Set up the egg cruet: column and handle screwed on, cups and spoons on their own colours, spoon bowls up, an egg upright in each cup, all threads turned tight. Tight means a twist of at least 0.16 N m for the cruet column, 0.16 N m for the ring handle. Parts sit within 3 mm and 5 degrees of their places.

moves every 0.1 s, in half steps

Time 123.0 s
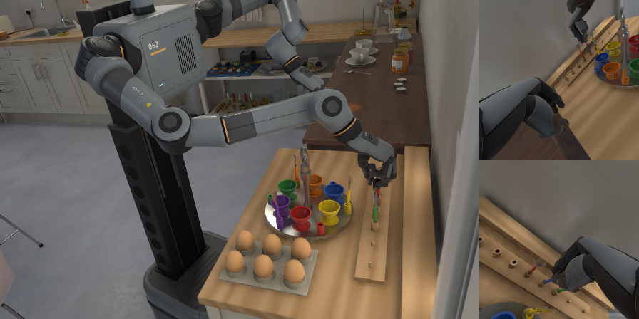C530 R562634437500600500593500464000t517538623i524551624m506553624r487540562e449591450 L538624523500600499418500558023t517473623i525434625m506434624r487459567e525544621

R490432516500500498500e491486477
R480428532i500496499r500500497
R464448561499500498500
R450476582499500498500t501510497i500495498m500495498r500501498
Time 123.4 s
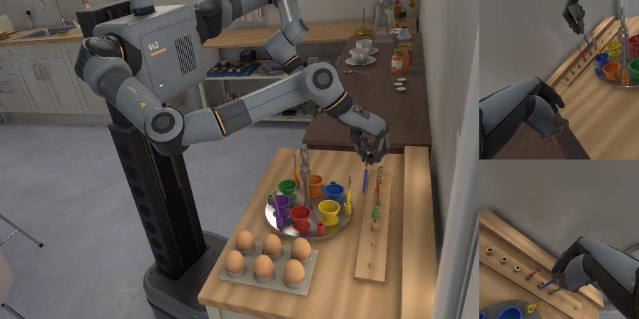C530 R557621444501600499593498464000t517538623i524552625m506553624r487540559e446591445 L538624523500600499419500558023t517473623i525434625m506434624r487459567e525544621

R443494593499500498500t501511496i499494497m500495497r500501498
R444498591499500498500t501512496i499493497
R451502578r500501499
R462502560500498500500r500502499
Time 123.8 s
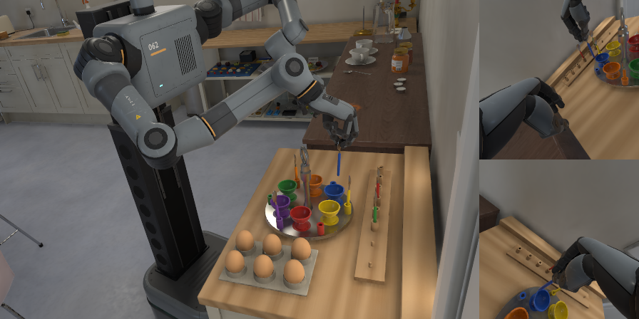C530 R546619463504600498593496464000t517539623i524551624m506553624r487541557e439599446 L538624523500600499418500558023t517473623i525434625m506434624r487459567e525544621

R479502536
Rt501507498i500496498m500496498
hold
hold
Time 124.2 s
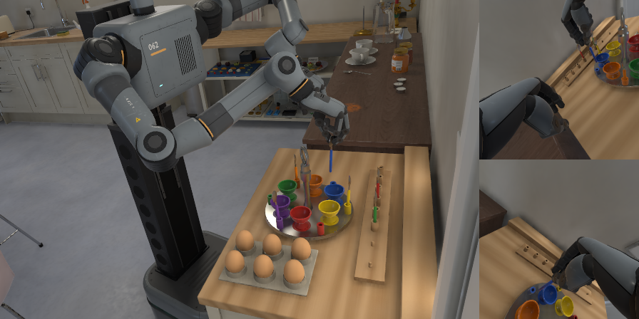C530 R543620467504600498593496464000t517538623i524552624m506553624r486543556e438601447 L538624523500600499418500558023t517473623i525434625m506434624r487459567e525544621

R502512500504500493500e487508495
R503526503505500487500e476518498
R501534502504500491500e477520502
R500534500e484514504
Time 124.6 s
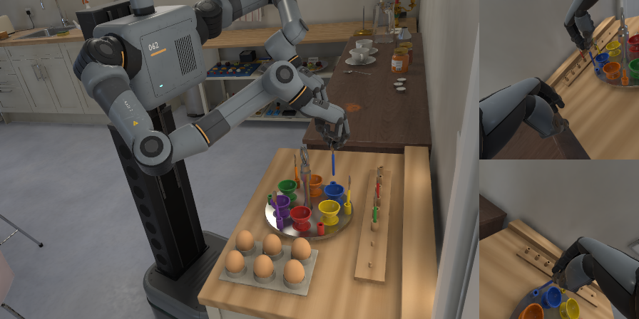C530 R544624468510600501593491464000t517538623i524552624m506553624r486543556e435603447 L538624523500600499419500558023t517473623i525434625m506434624r487459567e525544621

R500534500e489510503
R500528502
R500520500
R500516500
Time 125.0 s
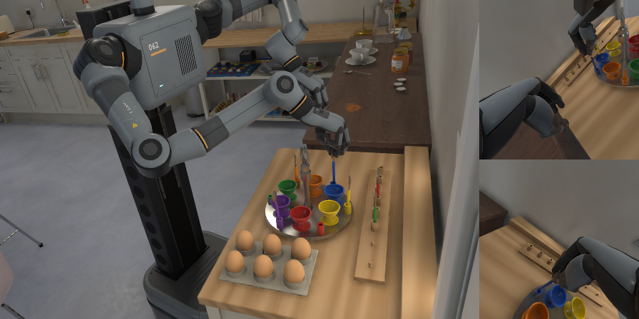C530 R544629468510599501593491464000t517538623i524552624m506553624r486543556e433605448 L538624523500600499418500558023t517473623i525434625m506434624r487459567e525544621

R498516500500500500500t501509497i500495498
Rt501510497i500495499m500495498
Rt500506498m500497499
hold
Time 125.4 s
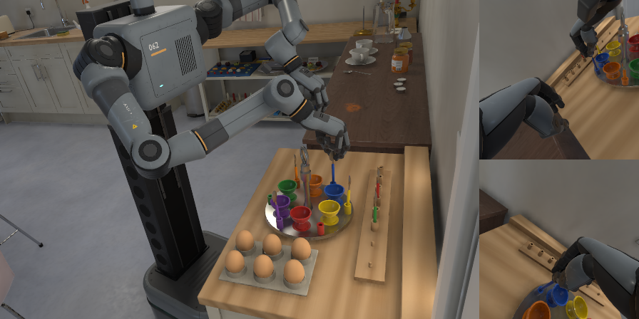C530 R544632468510600501593491464000t517540623i524551625m506552624r486543556e432606448 L538624523500600499419500558023t517473623i525434625m506434624r487459567e525544621

hold
hold
hold
R500498500
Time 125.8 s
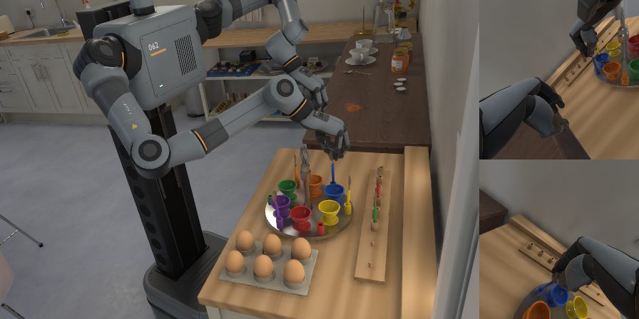C530 R544631468510599501593491464000t517539623i524550624m506552624r486543556e432606448 L538624523500600499418500558023t517473623i525434625m506434624r487459567e525544621

hold
hold
hold
R500508500
R500518500
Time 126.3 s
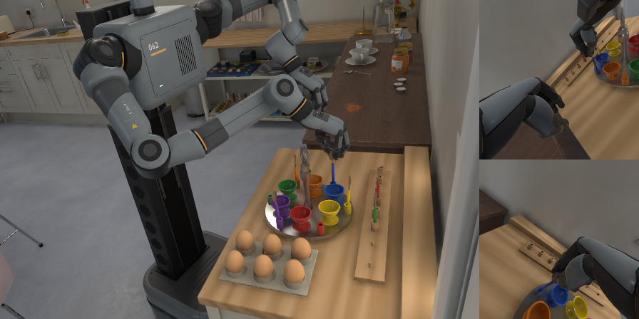C530 R544632468510599501593491464000t517539623i524550624m506552624r486543556e432606448 L538624523500600499418500558023t517473623i525434625m506434624r487459567e525544621

R500520500
R500516500t500505499i500497499
R500510500t500502500i500499500m500499500
R500506502t500499500i500501500m500501500
